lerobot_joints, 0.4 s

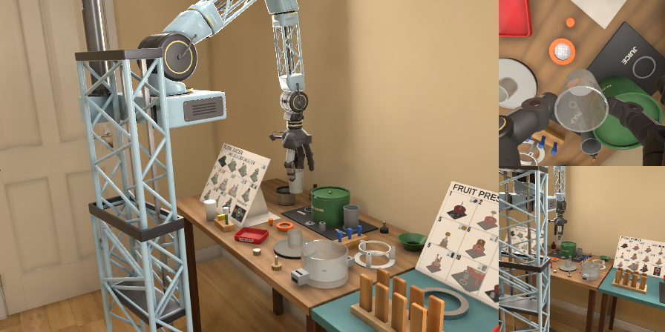R joints 2 52 -1 121 15 5 -38, 582 -16 227, 2 1 -100, 93 37 3, 52, tips 0 -39 176, 30 95 177, 0 36 178, -30 95 177. Torso joints 846. Camera -668 -1169 707, 64 73 -25, 74 -67 -5
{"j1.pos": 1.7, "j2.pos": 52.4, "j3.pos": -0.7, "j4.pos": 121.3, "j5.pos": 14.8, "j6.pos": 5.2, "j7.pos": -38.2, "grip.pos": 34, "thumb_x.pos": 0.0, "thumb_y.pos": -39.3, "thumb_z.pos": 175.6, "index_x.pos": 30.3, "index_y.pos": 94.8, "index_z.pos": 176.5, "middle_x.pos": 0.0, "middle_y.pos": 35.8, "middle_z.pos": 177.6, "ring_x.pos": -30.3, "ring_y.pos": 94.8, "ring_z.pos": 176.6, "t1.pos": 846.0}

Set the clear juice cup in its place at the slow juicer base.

{"j1.pos": -8.0, "j2.pos": 54.0, "j3.pos": -7.1, "j4.pos": 106.1, "j5.pos": 19.8, "j6.pos": 19.0, "j7.pos": -33.4, "grip.pos": 24, "thumb_x.pos": 0.0, "thumb_y.pos": -24.1, "thumb_z.pos": 171.8, "index_x.pos": 30.3, "index_y.pos": 94.7, "index_z.pos": 176.6, "middle_x.pos": 0.0, "middle_y.pos": 13.6, "middle_z.pos": 171.6, "ring_x.pos": -30.3, "ring_y.pos": 94.7, "ring_z.pos": 176.6, "t1.pos": 845.3}
